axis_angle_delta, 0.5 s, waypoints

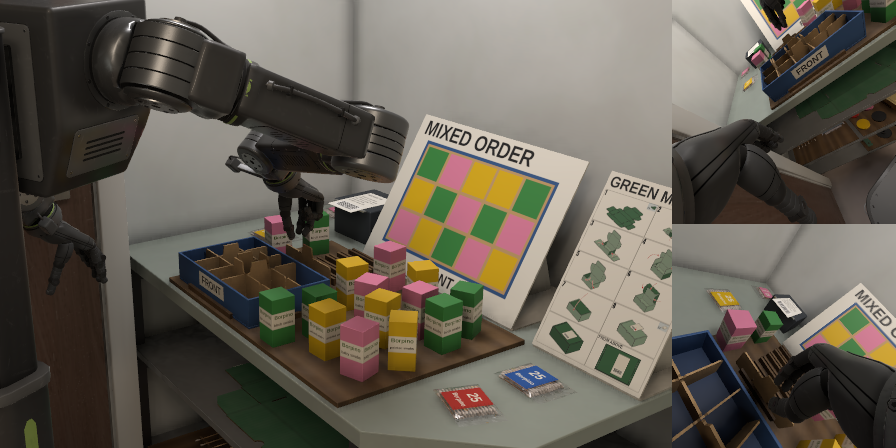R 521 -103 109, 0 1 -100, 99 -13 -1, 14, tips 13 26 104, 19 52 105, 5 53 105, -8 34 55, -18 33 50. L 240 156 53, -8 0 -100, -98 21 8, 81, tips 13 10 103, 18 -89 104, 3 -90 105, -11 -90 102, -24 -88 86. Base. Camera -823 -977 678, 81 48 -33, 51 -86 0

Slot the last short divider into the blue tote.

right position: 2.5 -0.5 -1.6; rotation: -0.01 0.00 -1.00 17.9; gripper: 1.4; thumb: 0.0 0.0 0.0; index: 0.0 0.1 0.0; ring: 0.0 0.0 0.0; little: 0.0 0.0 0.0
left position: 0.0 0.0 0.0; rotation: -0.85 -0.52 -0.07 0.1
base: 0.0 0.0 0.0
